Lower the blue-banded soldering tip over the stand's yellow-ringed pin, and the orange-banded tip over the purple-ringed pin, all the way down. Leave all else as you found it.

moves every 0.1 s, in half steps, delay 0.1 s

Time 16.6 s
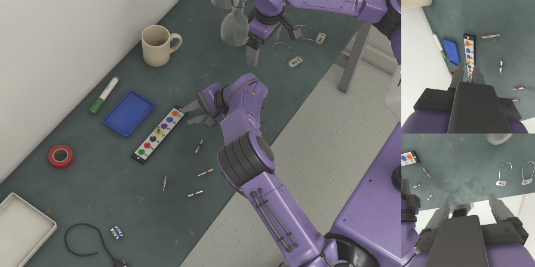C559 R551837516500600500558500582094e631807521 L504864483435574518541554427023e532779403

L515510520454552524500e507528519
L515512520454552524503e496536514
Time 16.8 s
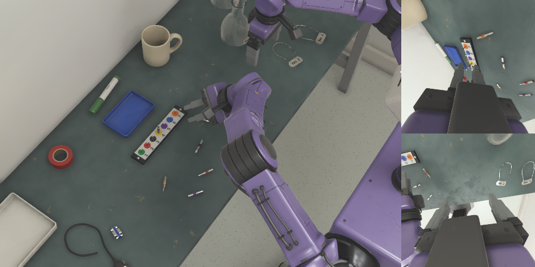C559 R551837516500600500558500582094e631807521 L505865485432571518525545414023e533781405

L517514521452552523500e494542513
L517518523452552523500e494546513
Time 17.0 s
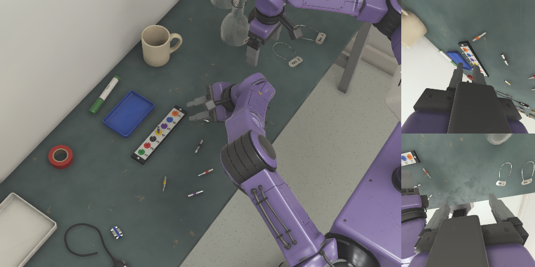C559 R551837516500600500558500582094e631807521 L506866486431570519512537408026e533783405

L519524525452552523500e498548514
L519530523457548520500e494552511
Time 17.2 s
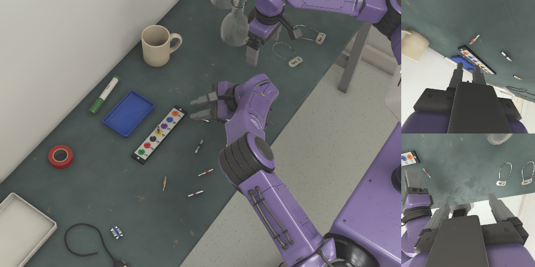C559 R551837516500600500558500582094e631807521 L508868488429568520494523403026e532787406

L517536521465540517500e498552512
L512538514476528513500e499548510
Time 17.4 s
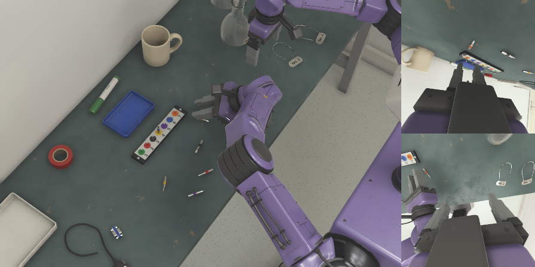C559 R551837516500600500558500582094e631807521 L510871491428565522476506403026e532794408

L507534509e499538506
L503524505e498526502
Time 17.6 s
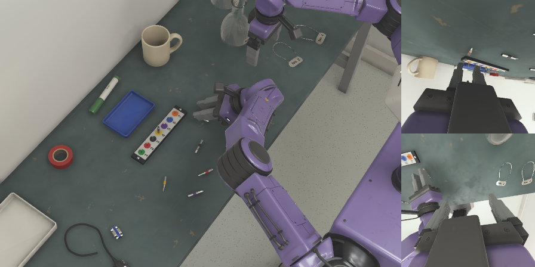C559 R551837516500600500558500582094e631807521 L510874492427565522471501404026e532796409

hold
hold
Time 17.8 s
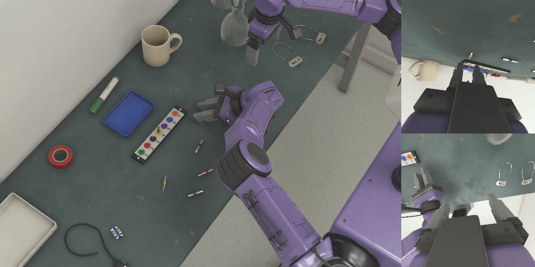C559 R551838516500600500558500582094e631807521 L511876492427564523470500405026e532799409

hold
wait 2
L500510500500500500494
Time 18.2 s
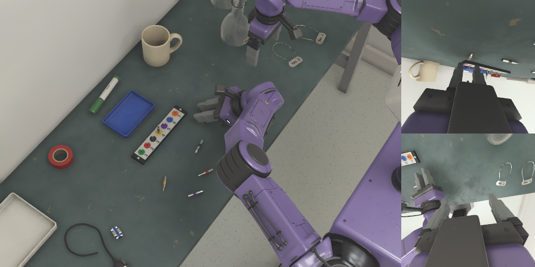C559 R551837516500600500558500582094e631807521 L511876492427564523470500405026e532799409

L498520500500502500488
L500524498e498520502
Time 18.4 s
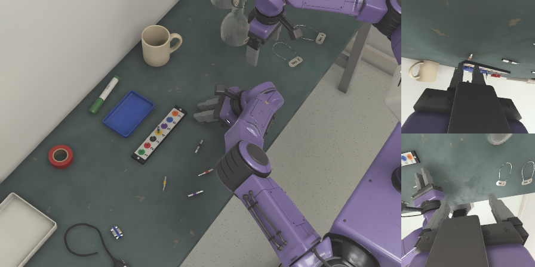C559 R551837516500600500558500582094e631807521 L511877492427564523470500405014e532800409

L500520498e494522499
L500514498e492524499
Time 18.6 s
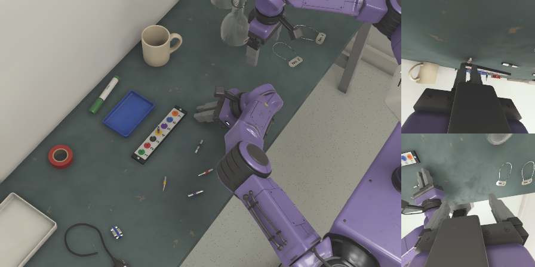C559 R551837516500600500558500582094e631807521 L511879492427564523469500405014e532801409

Le490522497
L500504500
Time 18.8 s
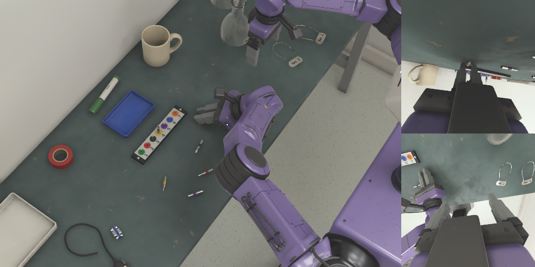C559 R551837516500600500558500582094e631807521 L511880492427564523469500405014e531804409

hold
hold
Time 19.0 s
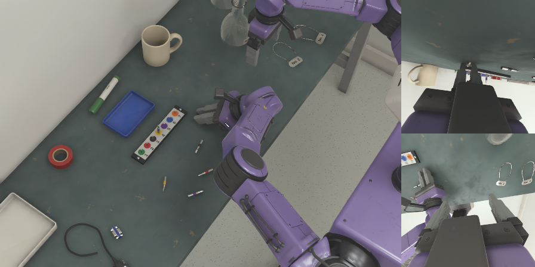C559 R551838516500600500558500582094e631807521 L511880492427564524469500405014e530804409

L500500498500500500486
hold
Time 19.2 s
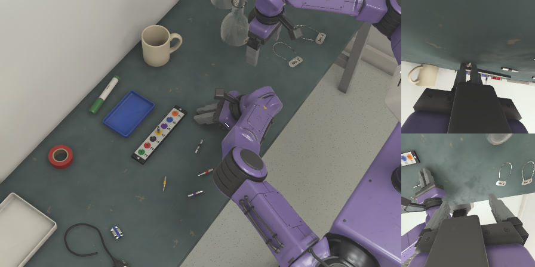C559 R551837516500600500558500582094e631807521 L511881492427564524469500405014e530805409

hold
hold
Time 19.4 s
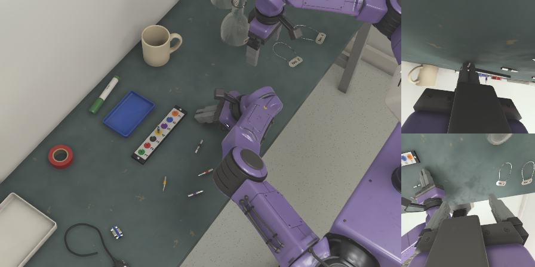C559 R551837516500600500558500582094e631807521 L511881492427564524469500405006e530804409

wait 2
L496488499502496498500
L494476497507492497500
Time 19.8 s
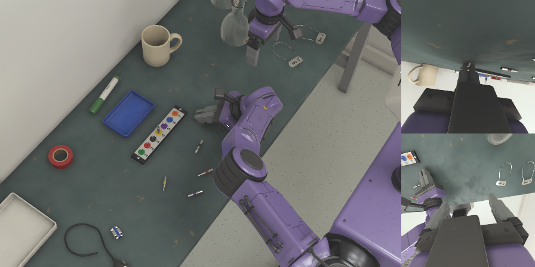C559 R551837516500600500558500582094e631807521 L511881492427564524469500405006e530804408

L489468494517482492500
L485468492526470488500
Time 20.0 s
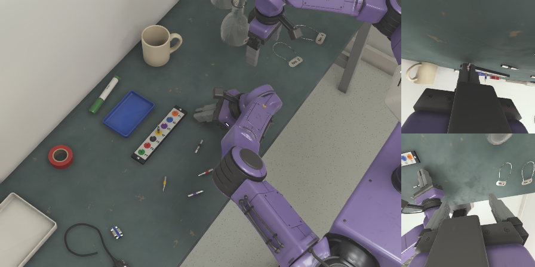C559 R551837516500600500558500582094e631807521 L510878492427565523472503404006e530803408

L479472489537458481500
L478474487544452478500e480486483
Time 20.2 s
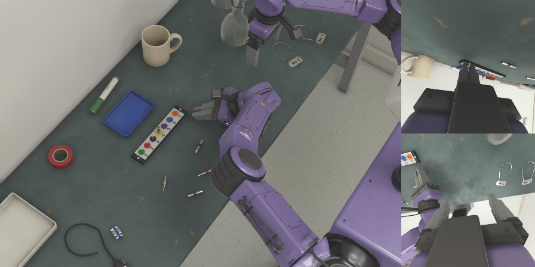C559 R551837516500600500558500582094e631807521 L508875491428566521486515402006e528800407

L478478487548448477500e479488481
L480482485548446477500e479492481
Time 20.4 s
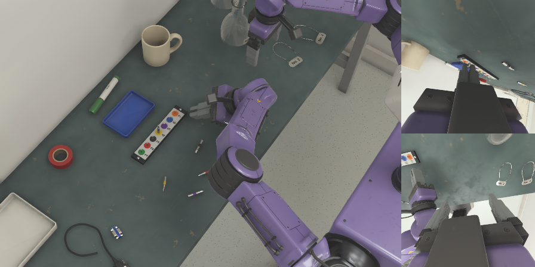C559 R551837516500600500558500582094e631807521 L506873490430569520502530405006e526799405

L480486487550446477500e480494483
L480488485550446477500e479490479
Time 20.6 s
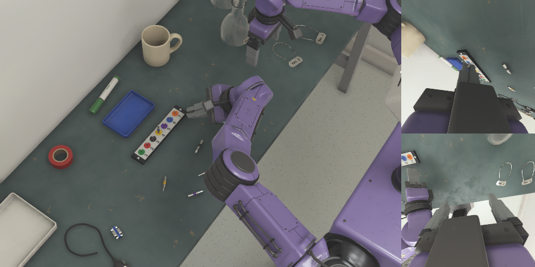C559 R551837516500600500558500582094e631807521 L504871488432571519521543412006e524799403

L482490487550446477500e481492481
L484490488548446477500e481492479
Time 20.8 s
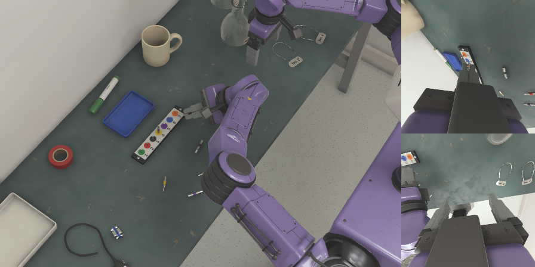C559 R551838516500600500558500582094e631807521 L503871487434573519538553424006e522798401

L483492490548446477500e481496479
L483494490548446475500e479492475
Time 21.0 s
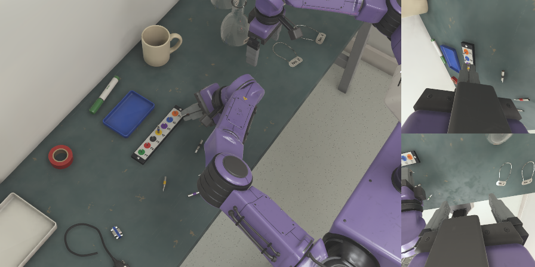C559 R551837516500600500558500582094e631807521 L502870487436574518550559436006e522797401

L483494490550446475500e477496475
L483494491550446477500
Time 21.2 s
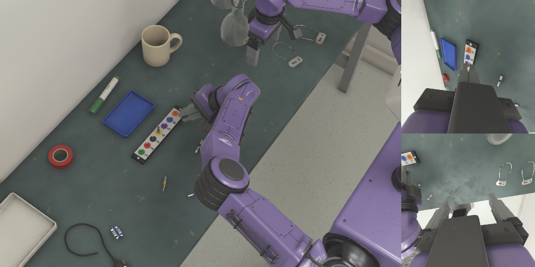C559 R551837516500600500558500582094e631807521 L500869485439577520567563460006e519797398

L485496492550446477500
L485498494548446477500
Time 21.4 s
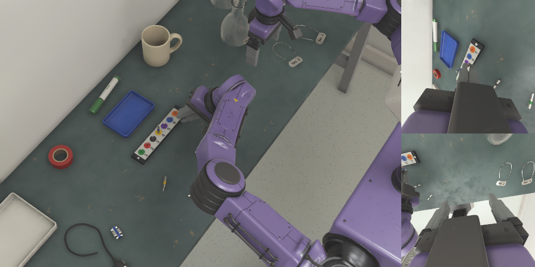C559 R551837516500600500558500582094e631807521 L498869485441578521576562481006e517796396

L487498494548448475500e479502475
L485498494550448475500e478504473
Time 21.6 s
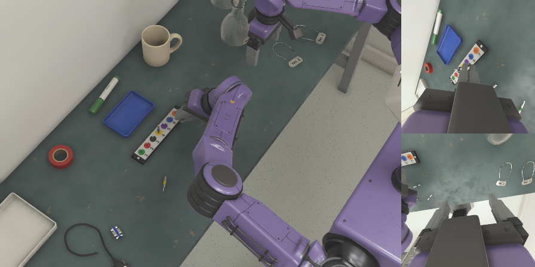C559 R551837516500600500558500582094e631807521 L497869484444579523582557503006e516796394

L486500496550446477500e480504471
L484500496550446477500e483504477
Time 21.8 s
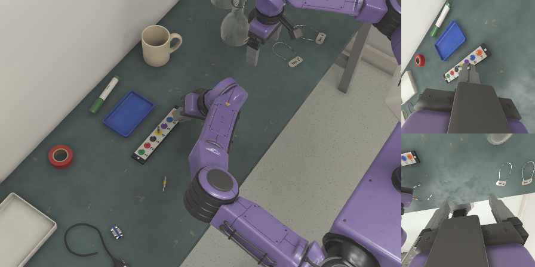C559 R551837516500600500558500582094e631807521 L496869484446580527584549525006e514796391

L484500498550446477500e483508477
L484500500550446477500
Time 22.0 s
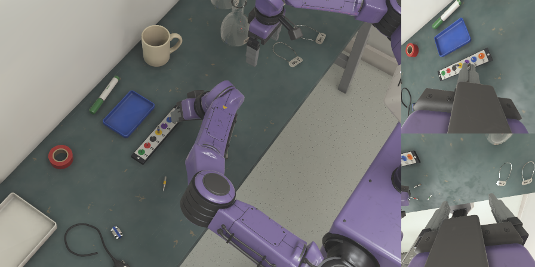C559 R551837516500600500558500582094e631807521 L495869484446579529582541540006e513797390

L482502499550446477500
L480504499548448477500
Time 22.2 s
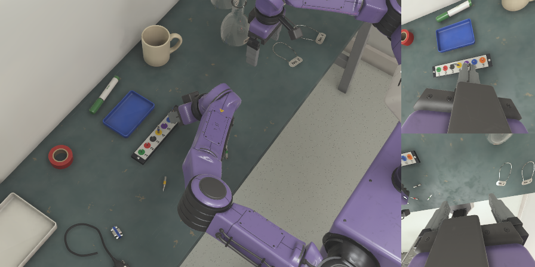C559 R551837516500600500558500582094e631807521 L493869484447578533574524563006e511797388

L480508499541456480500
L484512500533468484500
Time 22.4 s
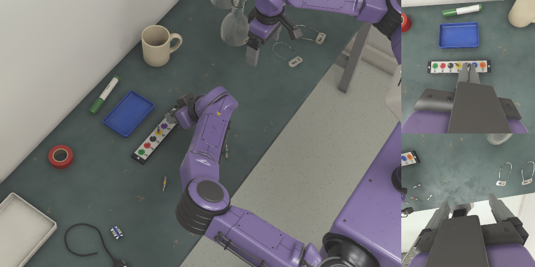C559 R551837516500600500558500582094e631807521 L491869484448578535565509576006e510798386

L486516498520480491500
L490518497
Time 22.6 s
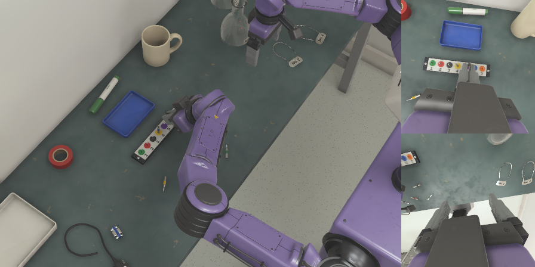C559 R551837516500600500558500582094e631807521 L490870484448577537560502580006e510799385

L494514497e497514495
L498510500
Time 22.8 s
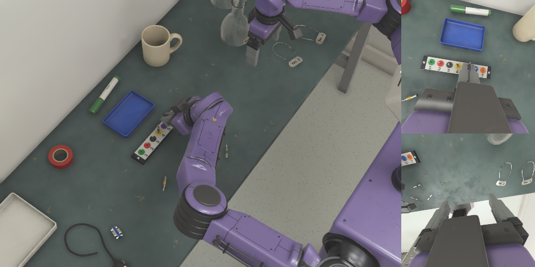C559 R551837516500600500558500582094e631807521 L489872483448577537558500582006e509800385

hold
hold
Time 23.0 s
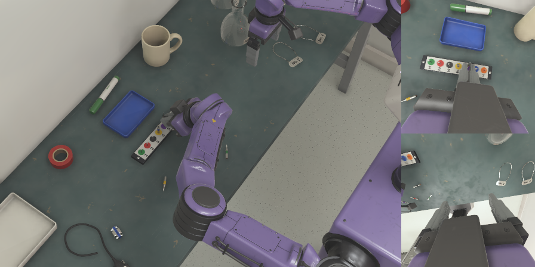C559 R551837516500600500558500582094e631807521 L489873483448577537558500582006e509801385

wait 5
L500500498
L502502498
L502504498
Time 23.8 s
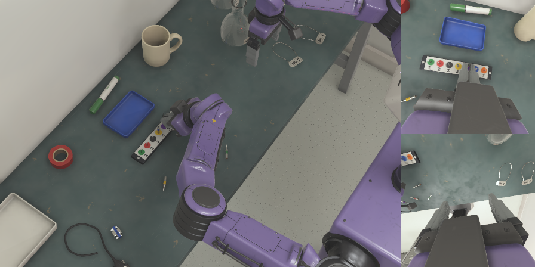C559 R551837516500600500558500582094e631807521 L489873483448577537558500581006e509801385

L502506498
L502506498
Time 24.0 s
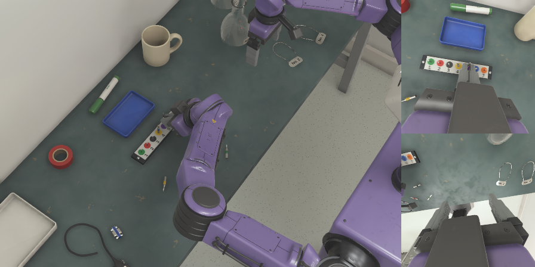C559 R551837516500600500558500582094e631807521 L489873483448577537558500581006e509801385

L502506498
L500508500
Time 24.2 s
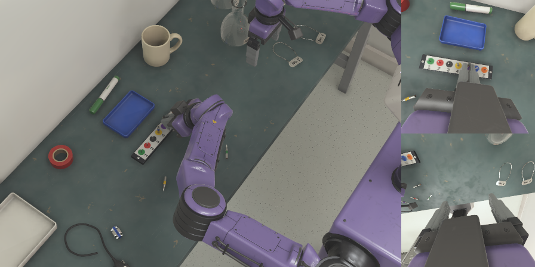C559 R551837516500600500558500582094e631807521 L489874483448577537558500581006e509801385

L500508500
L500510500
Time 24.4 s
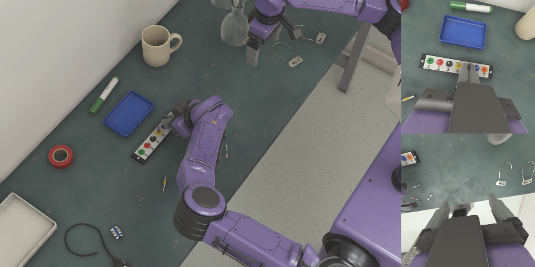C559 R551837516500600500558500582094e631807521 L489875483448577537558500581006e509802385

L500512500
L500514500
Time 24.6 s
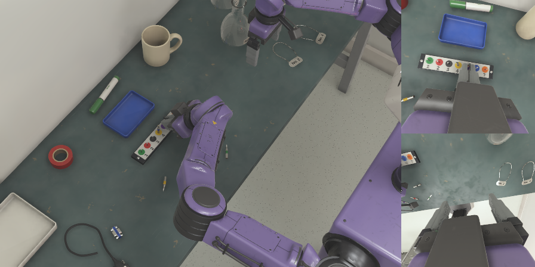C559 R551837516500600500558500582094e631807521 L489875483448577537558500581006e509802385

L500514500
L500512500
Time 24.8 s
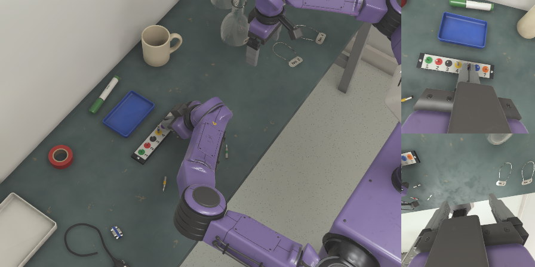C559 R551837516500600500558500582094e631807521 L489877483448577537558500581006e509803386

L500510500
L500506500
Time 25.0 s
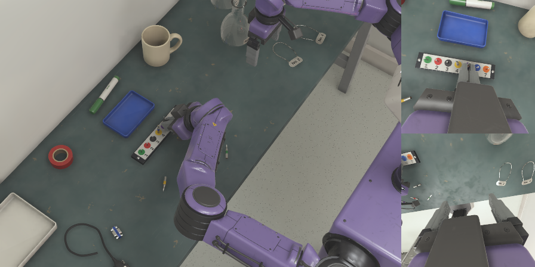C559 R551837516500600500558500582094e631807521 L489878483448577537558500581006e509803386

hold
hold
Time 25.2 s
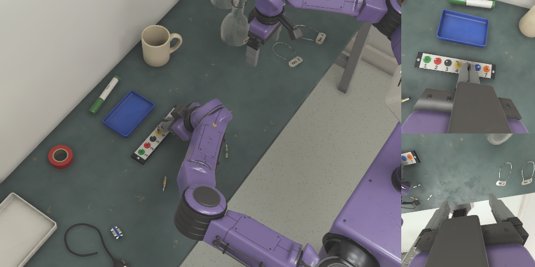C559 R551837516500600500558500582094e631807521 L489878483448577537558500581006e509803386

L500502498500500500510
L500502498500500500508
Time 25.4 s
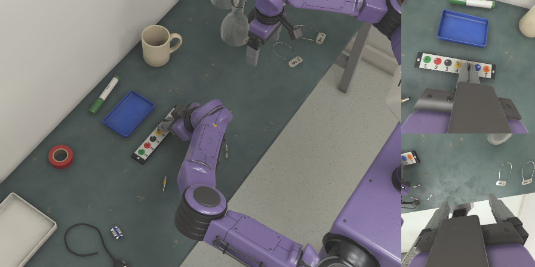C559 R551837516500600500558500582094e631807521 L489878483447576537558500581006e509803386

hold
hold
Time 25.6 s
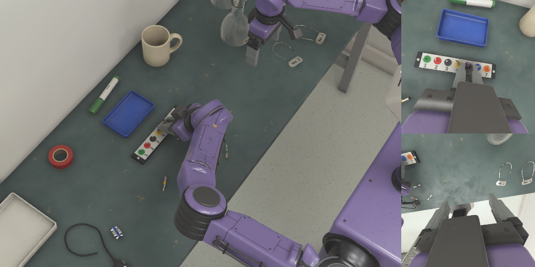C559 R551838516500600500558500582094e631807521 L489879483448576537558500581015e509804386

L502494498
L507484495
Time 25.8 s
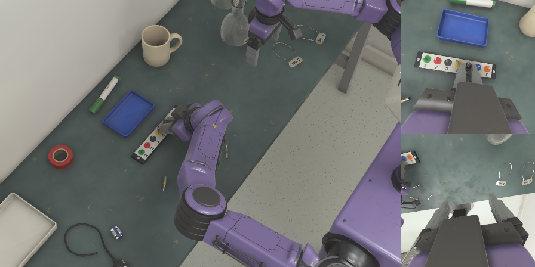C559 R551837516500600500558500582094e631807521 L489878483448576537558500581014e509803386

L516466490
L525444483e493466481
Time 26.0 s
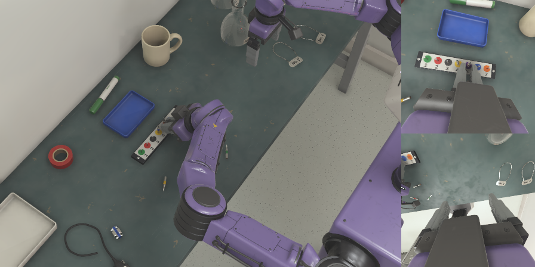C559 R551837516500600500558500582094e631807521 L490878483447576537558500581014e509803385

L533418479500500500526e492454473
L538398473e493442467
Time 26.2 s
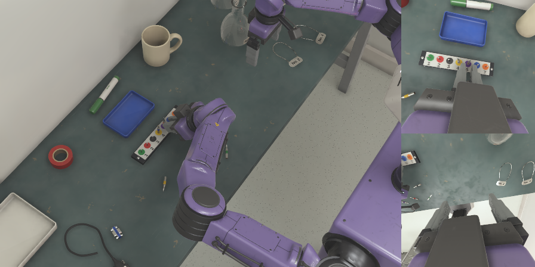C559 R551838516500600500558500582094e631807521 L492874482448576538558500581014e509800384

L540394473500500500516e497438467
L534404477e502442474
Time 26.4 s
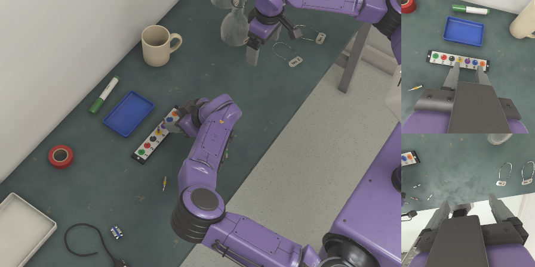C559 R551838516500600500558500582094e631807521 L495865479448576538558500581040e508795381

L527426482e503456480
L516446486e504468486
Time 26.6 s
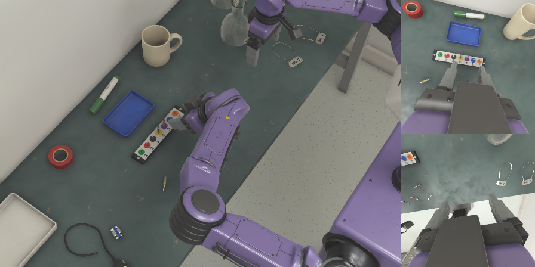C559 R551837516500600500558500582094e631807521 L499854477448576538558499581050e508788377

L509466491e503480492
Le502492498
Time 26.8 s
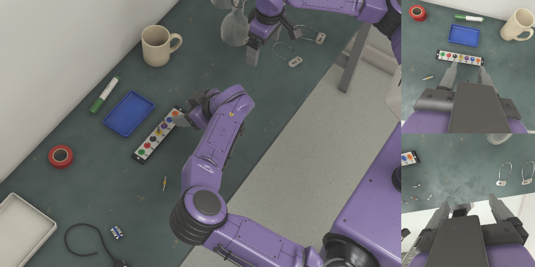C559 R551837516500600500558500582094e631807521 L500851476447576538558500581050e508787377

hold
L500498500
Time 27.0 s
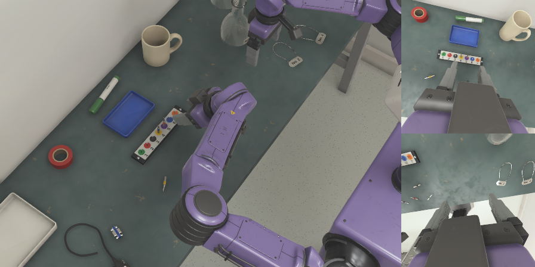C559 R551837516500600500558500582094e631807521 L500849475448576538558500581050e508786376

hold
hold
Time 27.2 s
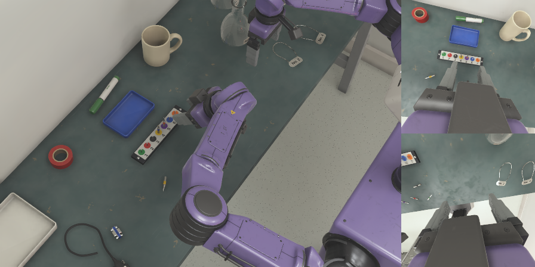C559 R551837516500600500558500582094e631807521 L500848475448576538558500581050e508786376

hold
hold
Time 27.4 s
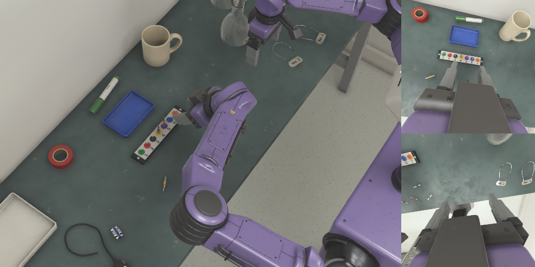C559 R551837516500600500558500582094e631807521 L500848475448576538558500581050e508785376

hold
hold
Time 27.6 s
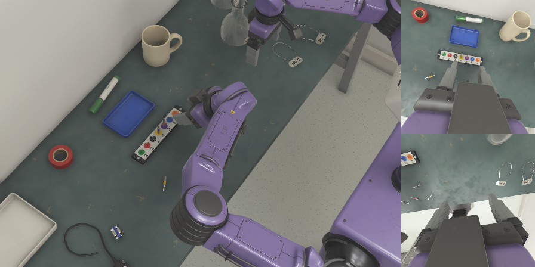C559 R551837516500600500558500582094e631807521 L500848475448576538558500581050e508785376

hold
hold
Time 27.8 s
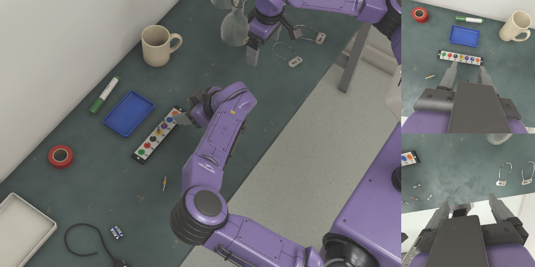C559 R551837516500600500558500582094e631807521 L500848475448576538558500581050e508785376

done
